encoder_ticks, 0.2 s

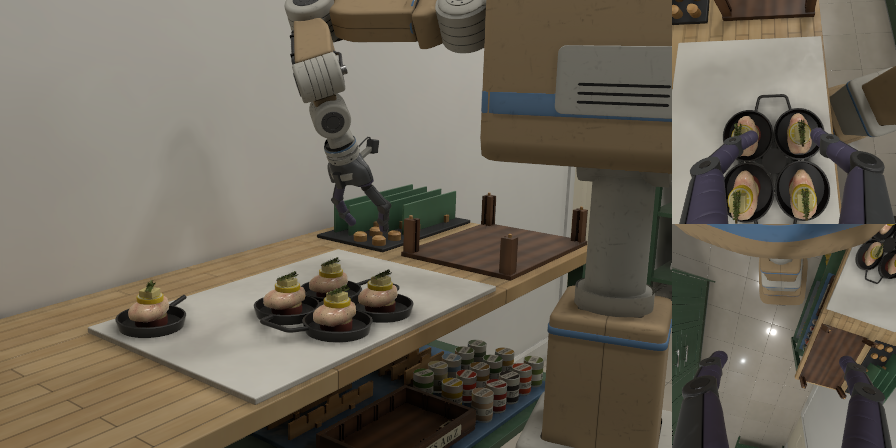R joints 158 -16 -116 78 -48 73 108, 282 29 536, 0 0 -100, 0 100 0, 126, tips 0 -74 146, 0 74 147. L joints -50 95 -97 129 80 2 132, -1 455 184, 43 -12 -90, -27 -96 0, 61, tips 0 39 146, 0 -38 147. Torso joints 704. Base. Camera -1359 -126 544, 88 42 -24, 43 -90 0
3849,1868,727,2940,1507,2873,3277,126,0,-74,146,0,74,147,1476,3133,950,3518,2954,2070,3555,61,0,39,146,0,-38,147,704,0,0,2048

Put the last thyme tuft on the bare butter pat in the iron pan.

3846,1869,731,2942,1500,2869,3274,126,0,-74,146,0,74,147,1588,3202,814,3504,2965,2125,3624,61,0,39,146,0,-39,147,705,0,0,2048
